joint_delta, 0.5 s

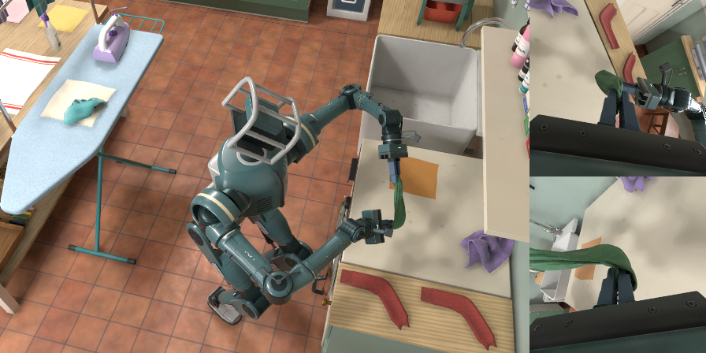R joints 85 13 -84 94 -109 38 57, 490 176 952, 30 80 -52, 59 -58 -56, 4. L joints 64 83 -35 120 110 -63 32, 438 267 1066, 56 -58 -59, -28 -81 52, 7. Torso joints 281. Base. Camera 739 -856 2458, -37 49 -79, 79 61 0

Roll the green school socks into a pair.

R466496533502472527707501 L479523492525501536498499 T503 B500500500
